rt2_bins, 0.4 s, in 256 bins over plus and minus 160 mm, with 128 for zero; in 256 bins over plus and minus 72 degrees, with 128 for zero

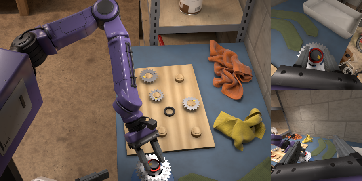R 505 -168 356, 73 68 -7, 69 -72 9, 94. L 561 54 144, 57 -50 -66, -66 -75 0, 43. Base. Camera 673 -536 1210, -18 62 -76, 96 28 0

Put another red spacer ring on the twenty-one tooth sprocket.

0 128 128 128 128 128 128 0 128 128 121 128 128 128 165 128 128 128
